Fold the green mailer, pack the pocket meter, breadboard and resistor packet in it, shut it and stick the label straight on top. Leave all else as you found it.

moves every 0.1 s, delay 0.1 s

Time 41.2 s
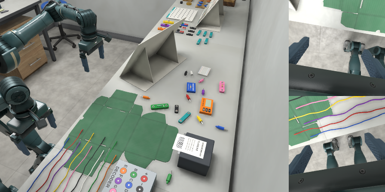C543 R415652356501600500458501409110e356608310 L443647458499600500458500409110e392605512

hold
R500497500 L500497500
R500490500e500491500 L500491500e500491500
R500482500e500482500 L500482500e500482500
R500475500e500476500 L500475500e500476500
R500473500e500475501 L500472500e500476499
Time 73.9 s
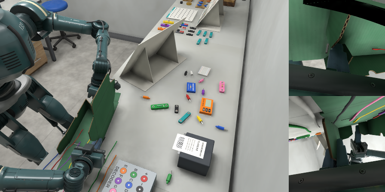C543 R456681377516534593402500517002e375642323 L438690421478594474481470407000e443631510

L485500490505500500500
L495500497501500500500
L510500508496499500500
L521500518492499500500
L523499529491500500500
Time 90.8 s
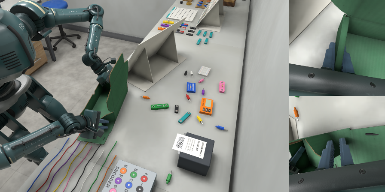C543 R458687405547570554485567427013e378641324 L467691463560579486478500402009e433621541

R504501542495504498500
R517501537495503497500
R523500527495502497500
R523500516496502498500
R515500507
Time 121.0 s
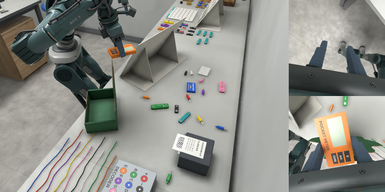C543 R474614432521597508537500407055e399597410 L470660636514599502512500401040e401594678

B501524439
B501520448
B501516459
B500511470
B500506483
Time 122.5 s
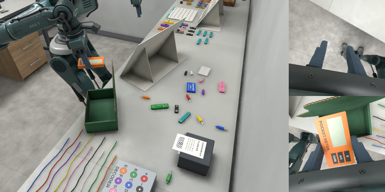C543 R446629430522598503514500401055e363597429 L491660629514599498488500401040e434594686

R501565503500501500500e491501505
R500564503e496499502
R501561502e503498498
R503556502e509497494
R504550501e514499492
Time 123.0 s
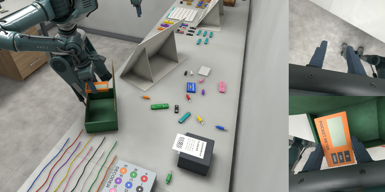C543 R447663431522598503513500401055e360597431 L491660629514599498488500401040e434594686

R505544501
R505538500500500499500
R503533501
R502529500
R501524500e519494492
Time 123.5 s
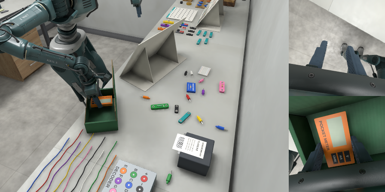C543 R449685432522597503513500401055e371596425 L491660629514599498488500401040e434594686

R500521500e519493493
R500512500
R500504500
hold
hold
hold
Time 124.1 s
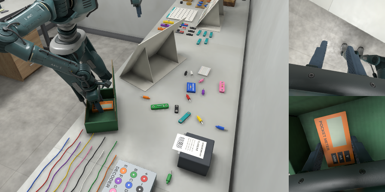C543 R449691432522597503513500401055e376594423 L491660629514599498488500401040e434594686

hold
R501499500
hold
hold
hold
R500500500500500500514
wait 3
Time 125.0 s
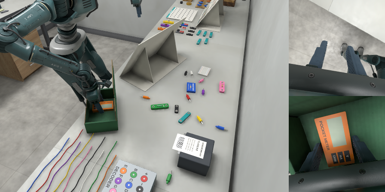C543 R450691432522597503513500401066e376594423 L491660629514599498488500401040e434594686

R499489500
R498469500
R496449500
R493436499e464500516
R492429499e467501516
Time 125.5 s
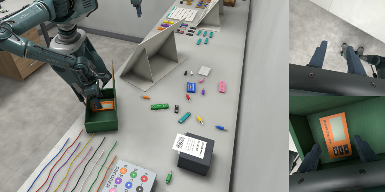C543 R448676431523597503513500401069e365593428 L491660629514599498488500401040e434594686

R492426499e475503514
R493426499e485504509
R495427498e495504503
R499429492500497501500e507501495
R506431483500493501500e523499486
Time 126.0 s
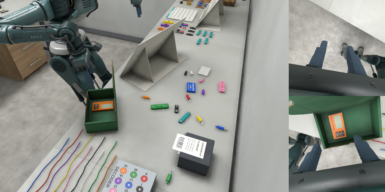C543 R444638431523597503513499401069e359595431 L491660629514599498488500401040e434593686

R511440478501491500500
R512454479501491500500
R509470484500493500500
R505487492
R502497498
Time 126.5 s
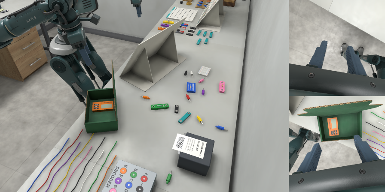C543 R448614422522597506527500404069e370594425 L491659629514599498488500401040e434594686

hold
hold
B501500503
B502499511
B504498523
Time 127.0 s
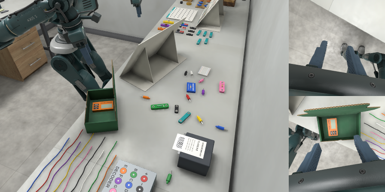C543 R449614422522597506527500404069e370594425 L491659629514599498488500401040e433594686

B506496535
B509496546
B510495556
B512495565
B513494571
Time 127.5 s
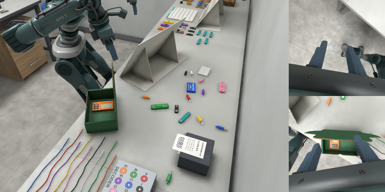C543 R474614430520597509542500409069e391594421 L482660641514599500504500400040e419594688

B514493577
B515493580
B515494581
B515494580
B514494577
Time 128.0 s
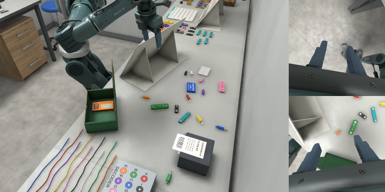C543 R513614453517597515566500425069e436594422 L462660658513599504532500405040e388594686

B514494573
B512494568
B511495559
B509496549
B507497538
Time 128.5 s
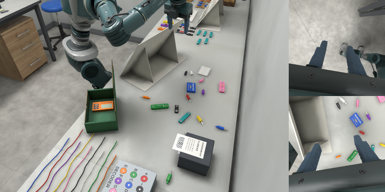C543 R541614482513597518582500443069e475594433 L441660668512599507554500416040e362594676

B504497527
B502498515
hold
hold
hold
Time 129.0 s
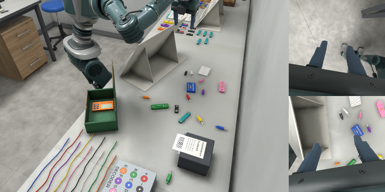C543 R547614490512597519586500449069e487594439 L435660670511599508560500420040e354594671

hold
hold
R514514503500500500514
R530529507500499500500
R541543510
R545549511500499500500
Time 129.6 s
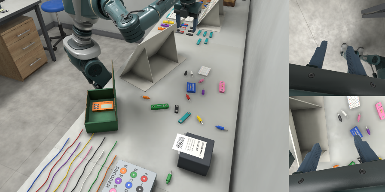C543 R553619492511597519586500449069e490593440 L434660670511599508560500420040e354594671

R544555511500498500500
R540558511
R536562511500499499500
R533563510500499499500
R530562510500499499500
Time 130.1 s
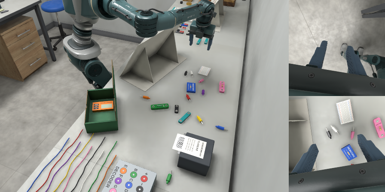C543 R576651498510598520587501451083e507593450 L435660670511599508560500420040e354594671

R527558509500499499500
R521546507500499499500
R515532505500499499500
R508516503
hold
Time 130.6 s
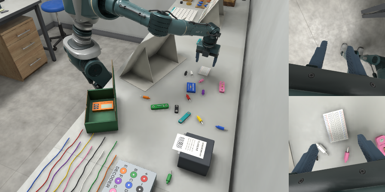C543 R587675501510598520588500453083e517598460 L435660670511599508560500420040e354594671

hold
hold
hold
R502513508
R504526515e514506516
R504533517
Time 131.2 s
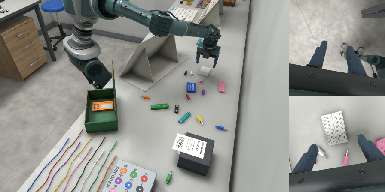C543 R588677502511597520588500453083e518599460 L435659669511599508560500420040e354594671

R505530512
R501527506
R501521502
R500512500
hold
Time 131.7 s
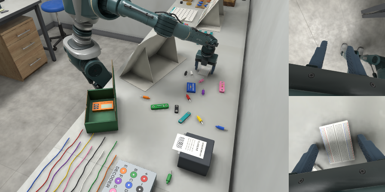C543 R589692507511597520588500453083e523603468 L435660670511599508559500420040e354594671

hold
R500504500500500501462
hold
hold
hold
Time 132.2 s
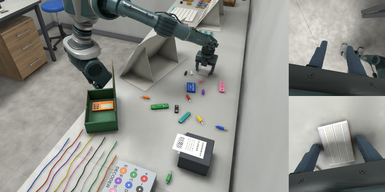C543 R589692507511597520588499453068e523604468 L434660670511599508560500420040e354594671

hold
hold
R498500500
R498484500
R497463498
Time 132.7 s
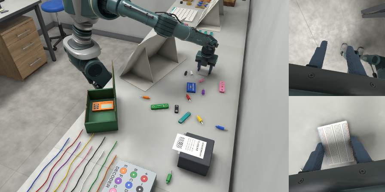C543 R589691507510598520588500453054e523603467 L435660670511599508560500420040e354594671

R491445493500502500500
R484439487500503500500
R479436483500504500500
R477435481500504500500
R475435480500505501500
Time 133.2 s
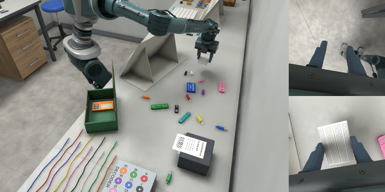C543 R583666503512597519586500450054e514595456 L435660670511599508560500420040e354594671

R473437480500505501500
R470439478500505501500
R467441475500504500500e469500480
R464445473500504500500e471503483
R464450473500504501500e473505487
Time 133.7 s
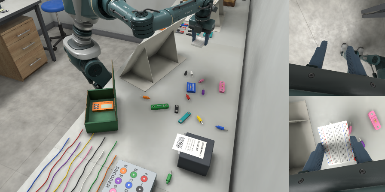C543 R568633491514597518582499442054e497592444 L435660670511599508560500420040e354594671

R471461478500503501500
R480473485500502501500
R489486492
hold
hold
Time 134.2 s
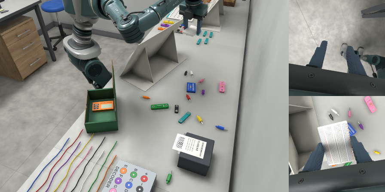C543 R555616482514597517579500438054e488594439 L435660670511599508560500420040e354594671

hold
B499500497
B498501489
B496503478
B494504465
B492505454
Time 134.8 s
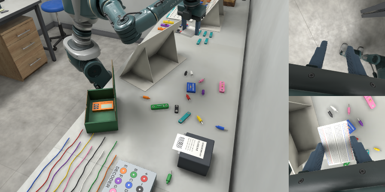C543 R552616477514598517577500436054e484594437 L437660669511599508557500418040e357594673

B490506444
B488507436
B487508429
B486509424
B486509421
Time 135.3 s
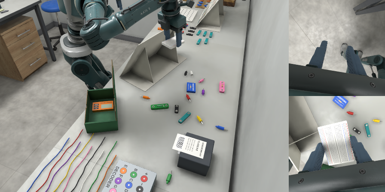C543 R524616447518597513560500420054e444594423 L457660660513599505536500407040e383594684

B486509419
B486509419
B486509422
B487509426
B488508433
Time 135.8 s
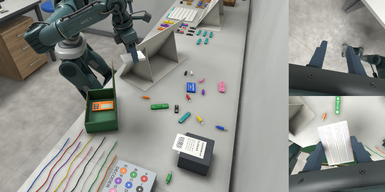C543 R486616422521597508537500407054e406594420 L477660646514599501511500401040e408594688

B489507441
B491505449
B493504459
B495503471
B497502483
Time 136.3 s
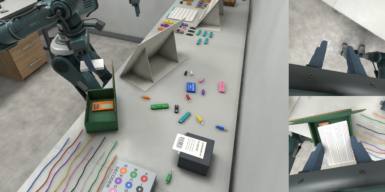C543 R451615411522597504517500401054e373594424 L489659631514599499490500400040e430594686

hold
hold
hold
hold
hold
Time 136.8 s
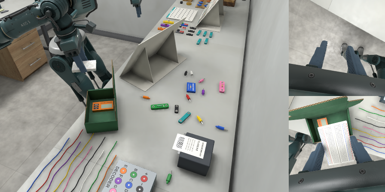C543 R447616410522598503514500401054e369594426 L490660629514599498487500401040e433594686

R501515501
R502531502
R503548503
R504559503500501500500
R504565504e493502503 Le500500499
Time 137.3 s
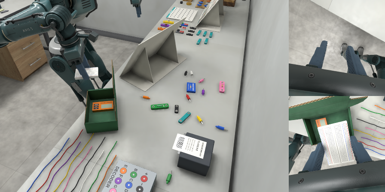C543 R448630410522598503514500401054e365593428 L490660629514599498487500401040e433594686

R505566504e499503502
R505563504
R505561503
R505554502500501499500
R505549502
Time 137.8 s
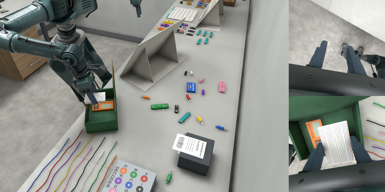C543 R450661412522598503513500401054e367593427 L490660629514599498487500401040e433594686

R505543501
R505538501
R504533500
R502529500
R501524500
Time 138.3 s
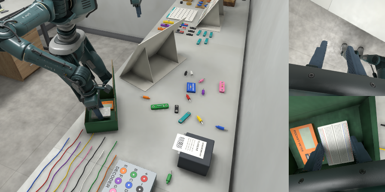C543 R453683413522597503513500401054e376593423 L490660629514599498487500401040e433594686

R500521501
R500512500
hold
hold
R500501500500500500514
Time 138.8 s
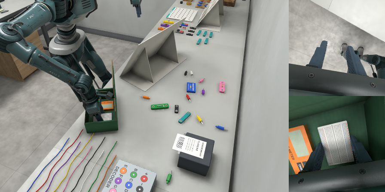C543 R453691413523597502513499401054e381594422 L490660629514599498487500401040e433594686

hold
hold
hold
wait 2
R500498499
R499481499
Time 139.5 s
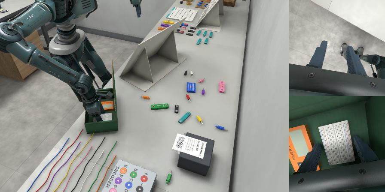C543 R453691413523597502513499401068e381594422 L490660629514599498487500401040e433594686

R498460500e475500507 Le500499500
R494441500e467500510
R492433499e467501512
R490429498e472500511
R490428499e480501509
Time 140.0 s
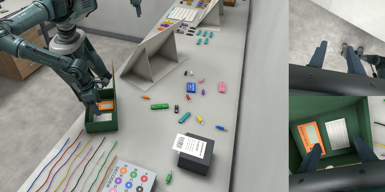C543 R451666412523597502512499401068e366594427 L490660629514599498487500401040e434594686

R491428499501499501500e488500505
R493428500500498501500e497500501
R497428506500492500500e505501497
R501432512500486500500e516500492
R505444515501483501500e522498489
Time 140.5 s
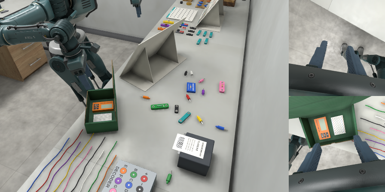C543 R447632413523597503517499401068e363594428 L490660629514599498487500401040e433594686

R507460514501485501500e523498490
R505478509500490500500
hold
hold
hold
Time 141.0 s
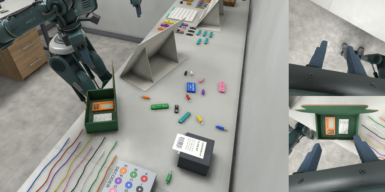C543 R449614418521597508536499407068e371594425 L490660629514599498487500401040e433594686

hold
hold
B501498504
B502494514
B504488529
B506482545
